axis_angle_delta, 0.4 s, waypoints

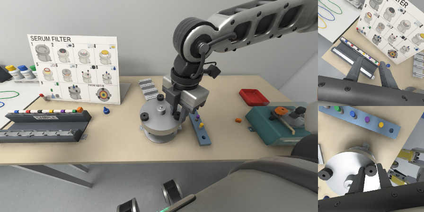R 292 -165 120, 0 0 -100, -96 -27 0, 29. L 460 240 315, 57 2 -82, 5 -100 1, 40. Base. Head -22 46. Camera 115 -30 384, 65 -26 -72, -37 -93 0

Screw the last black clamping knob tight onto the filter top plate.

right position: 0.1 0.0 0.0; rotation: -0.12 -0.05 0.99 2.1; gripper: 4.1
left position: 0.0 0.0 0.0
base: 0.0 0.0 0.0
head: 0.1 -0.1
